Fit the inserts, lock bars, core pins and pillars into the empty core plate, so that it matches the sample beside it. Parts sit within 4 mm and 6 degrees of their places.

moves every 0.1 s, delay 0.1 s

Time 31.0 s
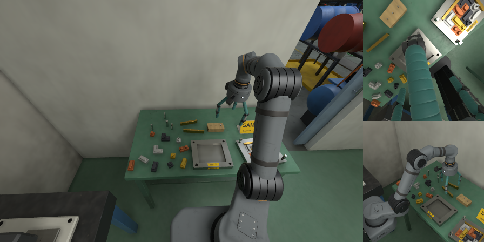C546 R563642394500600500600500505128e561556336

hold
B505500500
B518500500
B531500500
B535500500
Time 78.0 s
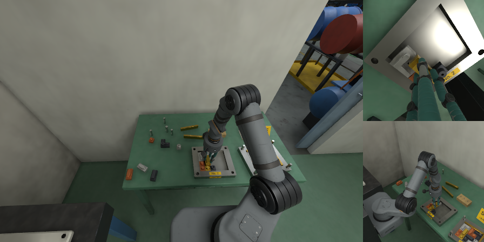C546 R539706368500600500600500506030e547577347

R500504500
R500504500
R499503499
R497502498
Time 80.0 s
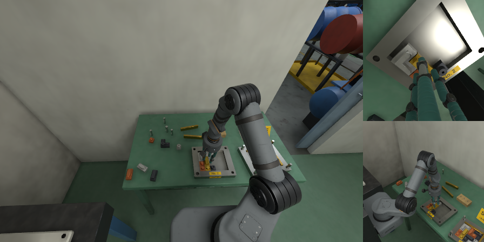C546 R538705367500600500600500506034e547576347

R497494500500501500509
R491487499
R478486498
R465488497e478494491
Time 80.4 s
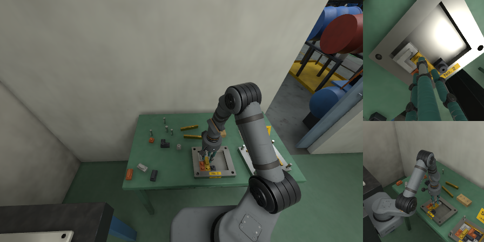C546 R536702367500600500600500505038e546574345

R455493496e471497491
R452498495
R450500496500501500500
R449501496
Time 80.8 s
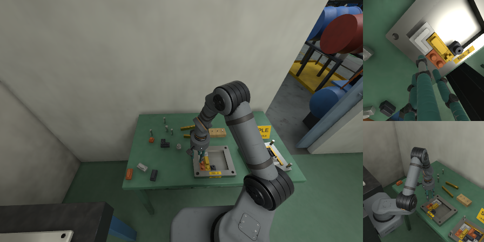C546 R518698365500600500600500505043e533572342

R449501495
R449501495
R449501496
R450501496500501500500
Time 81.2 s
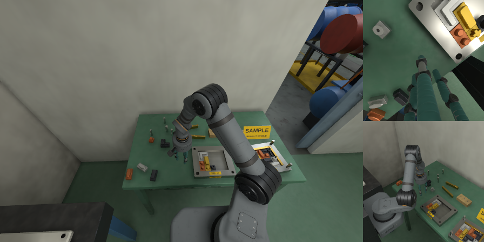C546 R495698363500600500600500504043e517574340

R450500496
R449501495
R449501495
R449501495
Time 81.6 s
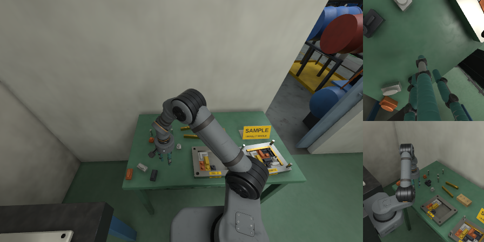C546 R473698361501600499600499503043e501578339

R449501496501501501500
R450502496
R452505496
R456509496
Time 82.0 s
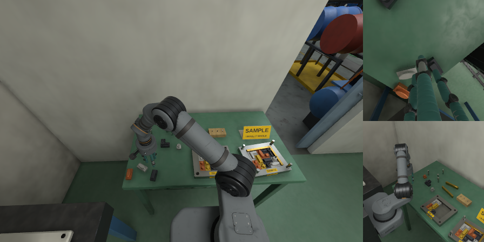C546 R450699358500600500600500502043e486584336

R468514497
R482517499
R493512500
R499505501
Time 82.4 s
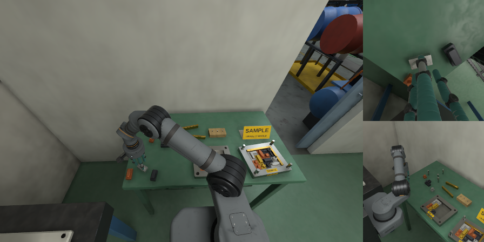C546 R436705357501600500600499502043e475592335

R500502500
hold
hold
hold
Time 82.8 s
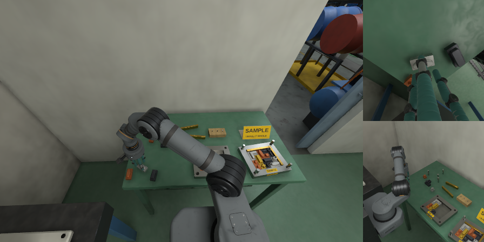C546 R436706357500600500600500502043e475593335

R500506500500501500500e500508501
R499512500
R499512500
R499510500
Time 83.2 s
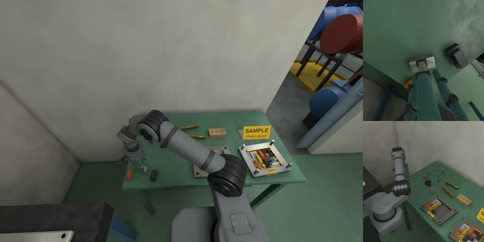C546 R435710357500600500600500501043e474597336

R500506500
R500503500
hold
hold
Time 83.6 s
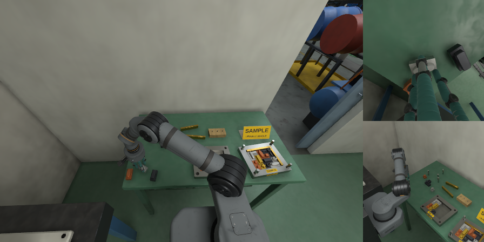C546 R435713357500600500600500501043e474599336

hold
hold
R500500500500500500473
hold
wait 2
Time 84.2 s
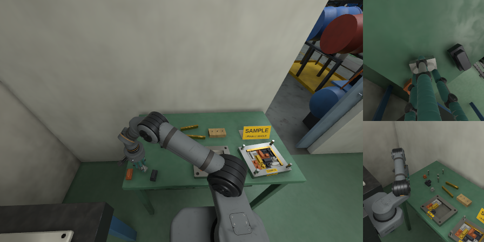C546 R435712357500600500600500501037e474599336

hold
hold
hold
hold
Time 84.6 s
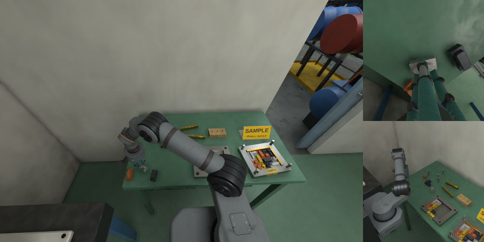C546 R435713357500600500600500501029e474599336

hold
hold
R500495500
R500489500
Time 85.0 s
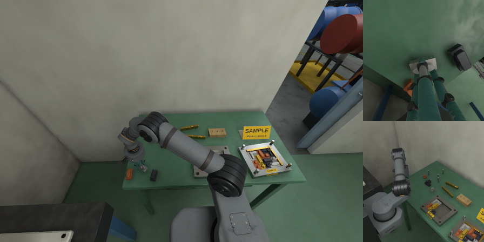C546 R435712357500600500600500501029e474599336

R500477500
R503468500
R514466500500498500500
R528470499500496500500
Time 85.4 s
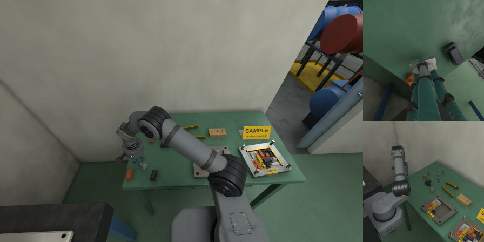C546 R436702357500600501600500502029e476592335

R541481499499495500500
R550491499499494499500
R553496499499493499500
R552496499499494499500
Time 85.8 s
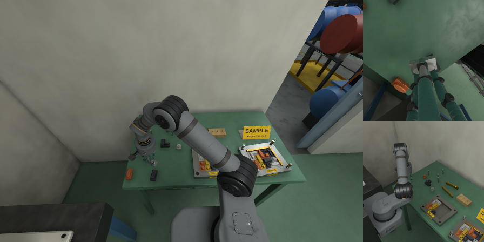C546 R455695357499600501599501510029e490580334

R553496499499494499500
R552497499500493499500
R552497498500493499500
R552497498499493499500
